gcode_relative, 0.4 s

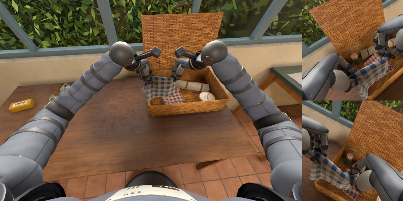R 552 -108 292, -5 28 -96, 99 16 0, 4, tips 8 42 123, 21 49 125, 4 72 124, -12 55 121, -28 89 109. L 549 6 292, -4 -29 -96, -99 12 0, 0, tips 17 -35 125, 25 -50 126, 4 -50 126, -12 -48 122, -27 -49 109. Base. Head 0 52. Camera 126 0 666, 62 0 -79, 0 -100 0

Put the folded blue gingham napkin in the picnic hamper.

T1 G91 G1 X11.5 Y-41.9 Z-0.1 A0.0 B0.1 C1.5 S0.0
T2 G91 G1 X6.5 Y-42.2 Z0.7 A-0.1 B-0.3 C2.0 S0.0
